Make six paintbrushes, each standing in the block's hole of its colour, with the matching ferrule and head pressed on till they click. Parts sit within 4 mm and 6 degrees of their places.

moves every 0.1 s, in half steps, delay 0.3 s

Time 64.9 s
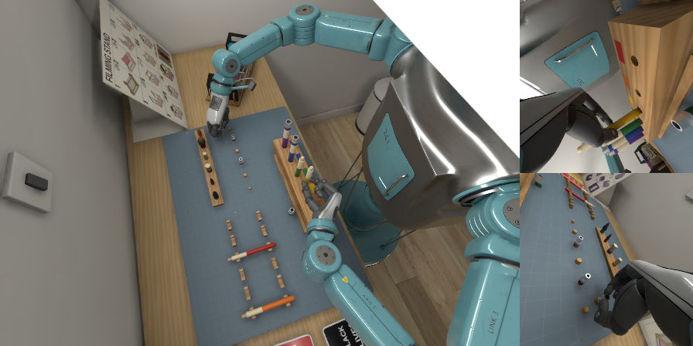C563 R469672376500600500455500411002t518534606i519558607m507544573e537617438 L536649317456529585411500454002t515465624i516442626m507455564e579620213

Rt500503499i500496499m500500497
Rm500500497
Ri501496498m500500497
hold
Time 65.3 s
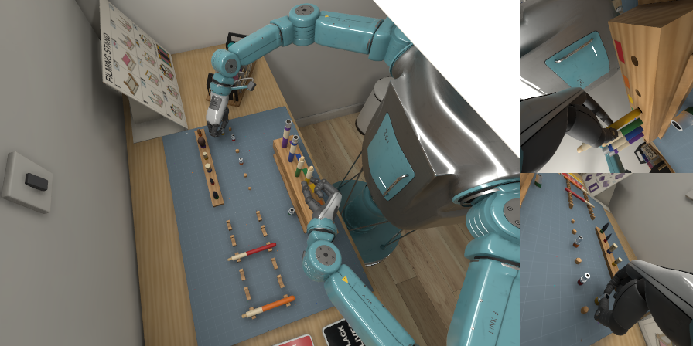C563 R469672376500600500455500411001t518534606i519557608m507544569e537617438 L536649317456529585411500454002t515465624i516442626m507455564e579620213

Rm500501498
hold
L500500500
L500496500
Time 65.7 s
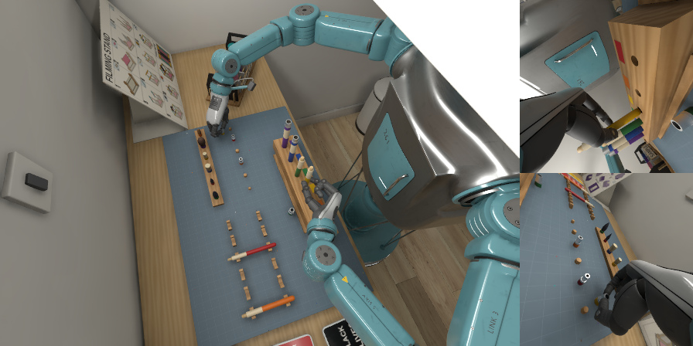C563 R469672376500600500455500411001t518534606i519557608m507544566e537617438 L536649317456529585411500454002t515465624i516442626m507455564e579620213

L499494496
L499494492
L500498490
L499504494
L500508498
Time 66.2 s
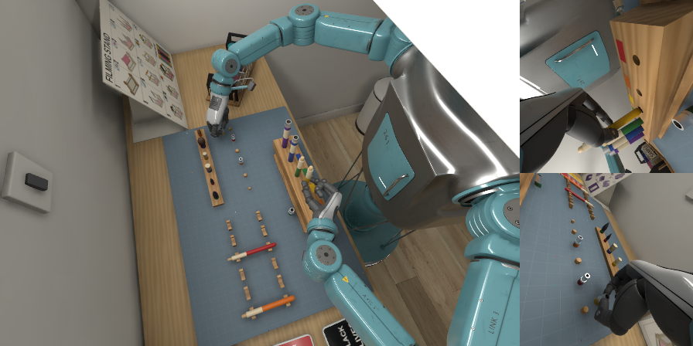C563 R469672376500600500455500411001t518534606i519557608m507545565e537617438 L536648316456529585411500454002t516465624i516442626m507455564e580619212

L500510500
L500512500
L500512500
L500510502t500494498i501507497
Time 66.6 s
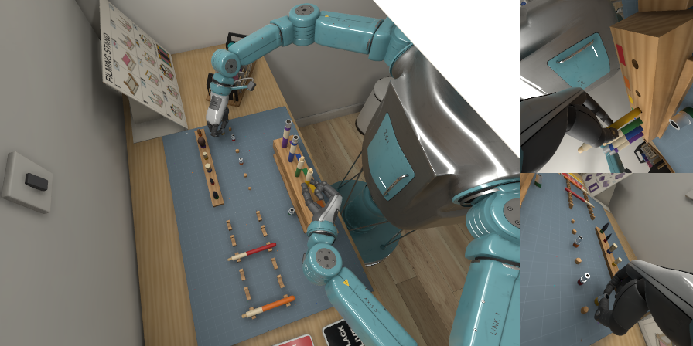C563 R469672376500600500455500411001t518534606i519557608m507545565e537617438 L536649315455529585411500454002t516465624i516442626m507455564e581619212

hold
L500502500
hold
hold
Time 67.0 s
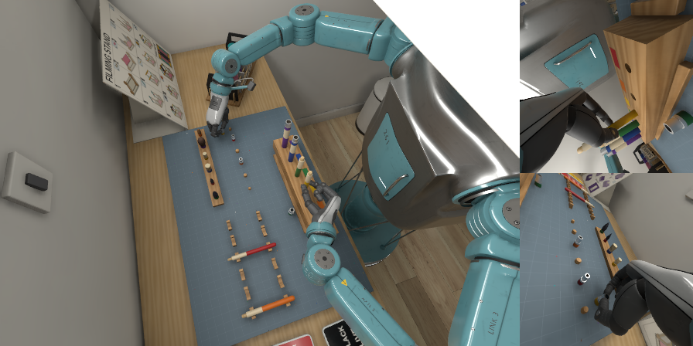C563 R469672376500600500455500411001t518534606i519557608m507545565e537617438 L536651316456529585411500454002t516466624i516443625m507455564e580620212

hold
R500474498 L502514500
R507444493500502500500 L504528501
R526424478500504500500 L504528501
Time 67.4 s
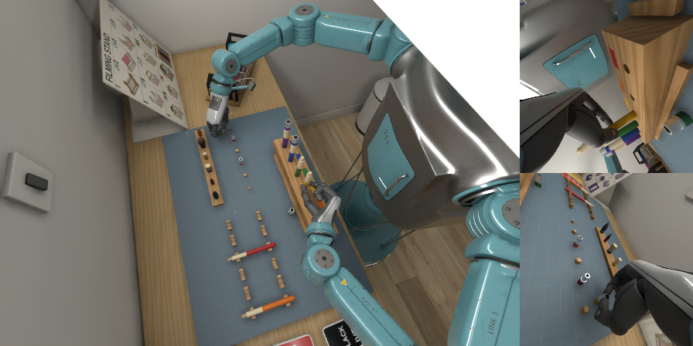C563 R469672376500600500455500411001t518534606i519557608m507545565e537617438 L536652315456529585411500454002t516466624i516443625m507455564e580620212

R547424461500506500500 L502522500t500494499i501505499
R559426448500508500500e508456515 L500512500t500498500i500501500
R566430441500508500500 Lt500501500i500499500
R568432440500508500500 L500502498t501502500
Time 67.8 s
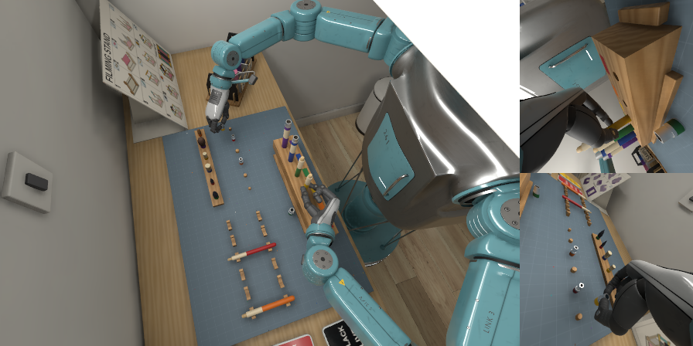C563 R473660373500600500453500412001t518534606i519557608m507545565e538611440 L537656316456529585411500454002t516466624i516443625m507455564e580623213

R570436440500508498500 L503500492t501502500i500498500
R570440438498508498500 L512494476499496496500t501502500i500498500
R573446434498510500500 L521488457497492491500t500501500m500500502
R578452431500510500500e488462474 L512488437491486478500t499503500i499495500m500499504
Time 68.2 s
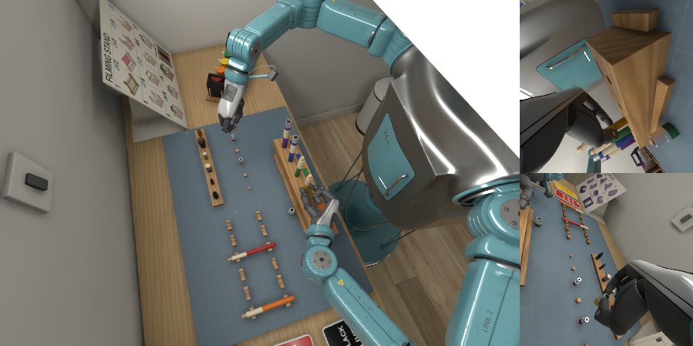C563 R486645361499600500448500415001t518534606i519557608m507545565e538603441 L537657315456529585411500454004t516468625i516442625m507455564e581623213

R580458429500508498500e485458465 L493490426487478466500m500500504
R580468429500508498500e482462457 L473494425482472459500m500499504
R582476428500510498500e480462444 L464498430481470455500m500502505
R582482426498510500500 L460498433481470455500i500499500
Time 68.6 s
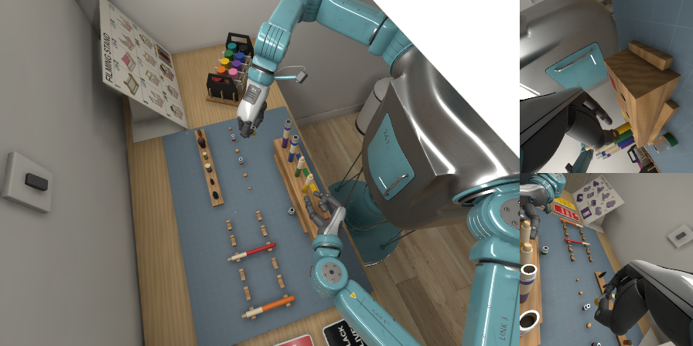C563 R502634347499600500442500418001t518534606i519557608m507545565e536595435 L539656305453538580416507447009t516470625i516438625m507455567e591617208

R584488426498508500500 L458498433483468455500m500501504
R584494426500508498500 L458498433483468455500
R580500429500508498500 L458498435481468455500
R559512446498506500500 L459500437481470455500
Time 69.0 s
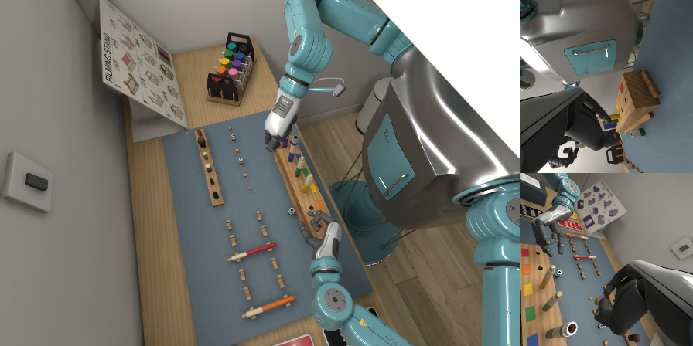C563 R519630332500600500437500422001t518534606i519557608m507545565e531588422 L532656290453562563434523428010t515471625i515435625m507457572e593613206

R537520469498504500500 L457500437481470455500e472478508
R516518488 L457500437481468453500
L457500437481468455500
R500500498 L457502437481468455500
